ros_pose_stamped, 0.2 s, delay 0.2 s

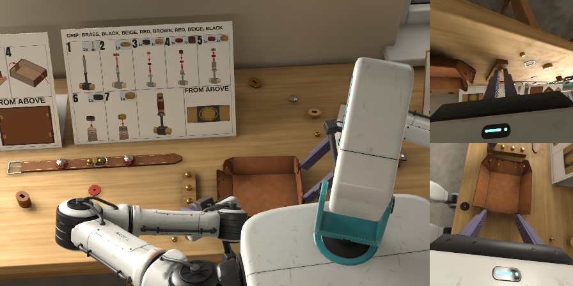R 472 -65 53, 6 51 -86, 99 -13 0, 84. L 439 224 36, 65 28 -70, -39 92 1, 13. Base. Camera -490 271 1407, 63 -7 -77, -14 -99 -2
right_pose: {position: {x: 0.4720, y: -0.0646, z: 0.0528}, orientation: {x: -0.723, y: -0.637, z: -0.200, w: 0.177}}
right_gripper: {position: 0.0838}
left_pose: {position: {x: 0.4388, y: 0.2239, z: 0.0359}, orientation: {x: -0.184, y: 0.904, z: 0.080, w: 0.378}}
left_gripper: {position: 0.0132}
base: {forward: 0.0000, left: 0.0000, turn_left: 0.000}

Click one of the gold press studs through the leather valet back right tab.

right_pose: {position: {x: 0.4712, y: -0.0649, z: 0.0439}, orientation: {x: -0.726, y: -0.637, z: -0.194, w: 0.173}}
left_pose: {position: {x: 0.4476, y: 0.2066, z: 0.0623}, orientation: {x: -0.243, y: 0.918, z: 0.043, w: 0.312}}
left_gripper: {position: 0.0000}
